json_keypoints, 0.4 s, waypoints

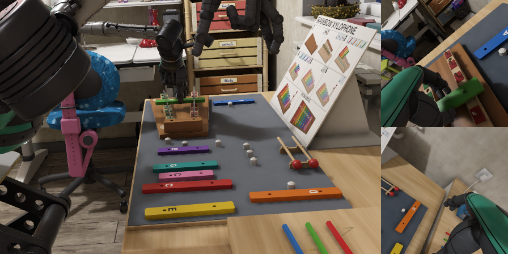R 531 -170 291, 0 0 -100, 100 0 0, 96, tips 15 -12 123, 24 105 124, 6 106 125, -10 40 67, -21 39 60. L 450 476 59, 1 -1 -100, -2 -100 0, 25, tips 15 -27 124, 24 -67 125, 7 -67 125, -10 -43 56, -22 -42 51. Camera 434 -939 403, 3 96 -29, 100 -4 -5
{"right": {"points": [531.5, -170.0, 410.8, 473.4, -170.0, 290.8, 589.4, -170.0, 290.7], "thumb": [15.0, -12.3, 123.0], "index": [23.8, 105.4, 124.3], "middle": [6.1, 106.3, 125.3], "ring": [-10.0, 40.0, 66.6], "little": [-21.0, 38.7, 59.7]}, "left": {"points": [448.2, 476.3, 178.6, 449.3, 453.0, 58.7, 450.4, 498.4, 58.5], "thumb": [15.5, -26.7, 124.1], "index": [24.0, -67.3, 125.5], "middle": [6.6, -67.0, 125.2], "ring": [-10.1, -43.1, 56.0], "little": [-21.8, -41.6, 51.3]}}

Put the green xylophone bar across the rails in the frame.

{"right": {"points": [531.5, -170.1, 410.8, 473.5, -170.0, 290.8, 589.5, -170.1, 290.8], "thumb": [14.9, -12.0, 123.1], "middle": [5.4, 106.3, 125.3], "ring": [-10.1, 40.2, 66.6], "little": [-20.7, 38.6, 59.8]}, "left": {"points": [448.3, 476.3, 179.2, 449.4, 449.8, 59.3, 450.7, 501.6, 59.0], "thumb": [15.4, -24.9, 124.0], "index": [24.0, -71.0, 125.5], "middle": [6.6, -70.8, 125.2], "ring": [-10.4, -42.5, 56.1], "little": [-21.4, -41.5, 51.3]}}
